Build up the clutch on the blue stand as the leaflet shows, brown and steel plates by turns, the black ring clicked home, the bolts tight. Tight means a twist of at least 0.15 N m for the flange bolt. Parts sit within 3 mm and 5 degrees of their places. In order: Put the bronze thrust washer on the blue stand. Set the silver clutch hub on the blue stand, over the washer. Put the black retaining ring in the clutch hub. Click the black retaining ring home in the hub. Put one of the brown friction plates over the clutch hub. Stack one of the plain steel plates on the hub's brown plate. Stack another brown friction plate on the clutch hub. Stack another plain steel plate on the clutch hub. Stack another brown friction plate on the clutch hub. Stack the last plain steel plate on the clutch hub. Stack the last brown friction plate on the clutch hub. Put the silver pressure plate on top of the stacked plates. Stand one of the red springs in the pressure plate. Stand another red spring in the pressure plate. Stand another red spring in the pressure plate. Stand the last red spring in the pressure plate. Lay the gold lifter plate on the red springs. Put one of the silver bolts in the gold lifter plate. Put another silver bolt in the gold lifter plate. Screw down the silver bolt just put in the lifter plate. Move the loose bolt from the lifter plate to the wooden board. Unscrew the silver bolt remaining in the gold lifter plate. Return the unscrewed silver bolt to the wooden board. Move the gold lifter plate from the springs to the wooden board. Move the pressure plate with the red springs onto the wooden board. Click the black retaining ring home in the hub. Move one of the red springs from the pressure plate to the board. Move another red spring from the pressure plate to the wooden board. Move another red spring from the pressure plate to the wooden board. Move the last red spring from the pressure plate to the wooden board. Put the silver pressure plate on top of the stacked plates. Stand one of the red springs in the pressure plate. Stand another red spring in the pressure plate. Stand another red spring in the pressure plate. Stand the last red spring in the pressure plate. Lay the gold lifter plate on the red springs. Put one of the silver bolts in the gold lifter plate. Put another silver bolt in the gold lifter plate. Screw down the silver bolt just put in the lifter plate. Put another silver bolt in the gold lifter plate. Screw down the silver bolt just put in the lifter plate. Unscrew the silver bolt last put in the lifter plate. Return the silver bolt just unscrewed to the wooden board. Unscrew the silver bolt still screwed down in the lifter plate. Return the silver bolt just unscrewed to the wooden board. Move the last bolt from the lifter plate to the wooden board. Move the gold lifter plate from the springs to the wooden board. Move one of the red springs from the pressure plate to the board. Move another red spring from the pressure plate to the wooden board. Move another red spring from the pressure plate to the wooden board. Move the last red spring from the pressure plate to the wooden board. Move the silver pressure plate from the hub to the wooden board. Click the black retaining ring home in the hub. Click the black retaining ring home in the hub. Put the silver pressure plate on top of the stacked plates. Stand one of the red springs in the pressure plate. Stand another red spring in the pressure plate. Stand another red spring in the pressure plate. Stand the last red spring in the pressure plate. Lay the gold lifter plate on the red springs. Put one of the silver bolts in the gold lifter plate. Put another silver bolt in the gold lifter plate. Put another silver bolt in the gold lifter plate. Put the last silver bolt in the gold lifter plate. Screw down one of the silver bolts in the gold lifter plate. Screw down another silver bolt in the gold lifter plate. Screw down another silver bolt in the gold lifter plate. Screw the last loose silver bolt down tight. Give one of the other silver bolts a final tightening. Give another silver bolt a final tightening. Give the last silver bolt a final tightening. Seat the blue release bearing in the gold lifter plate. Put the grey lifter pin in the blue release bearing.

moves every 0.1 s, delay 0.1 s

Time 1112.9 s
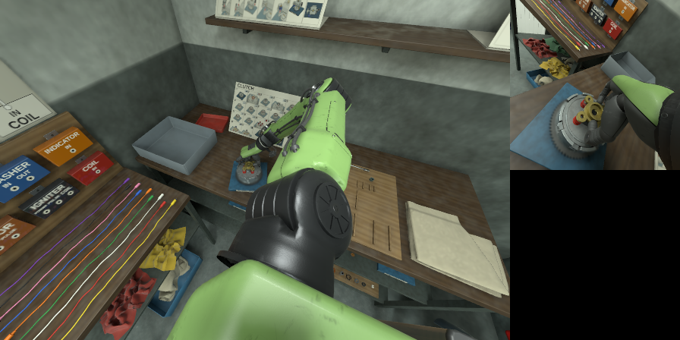C552 R496663383498600499400498506024t516520607i517573608m506545563r489543556e549560349 E434552

hold
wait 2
R499501500
R499502500
R500503500
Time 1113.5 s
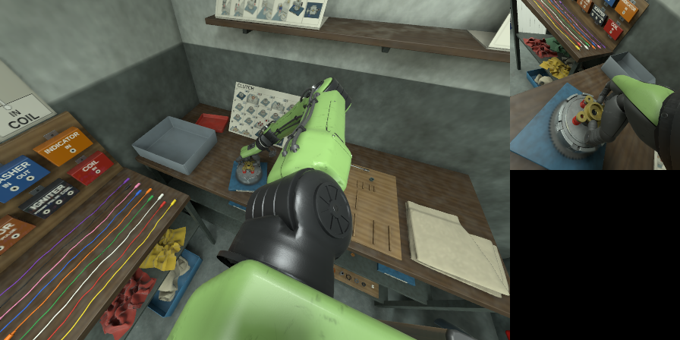C552 R495663383498600500400498505024t516520607i517573608m506545563r489543556e549559349 E434552

R500503499
R500503499
R500502500
hold
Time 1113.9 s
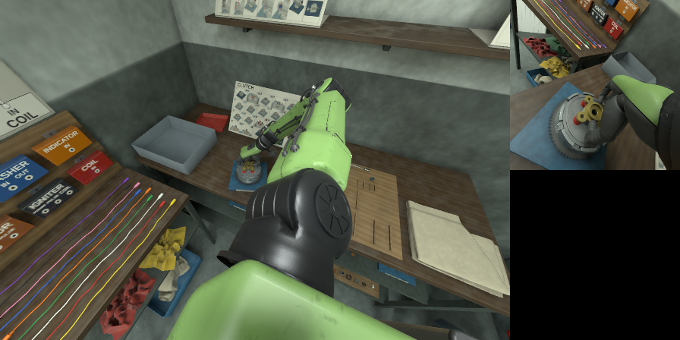C552 R495663383498600500400498505024t516520607i517573608m506545563r489543556e549560349 E434552

hold
Rt501504499
Rt500502499i500498499
Rt500499500i500501500
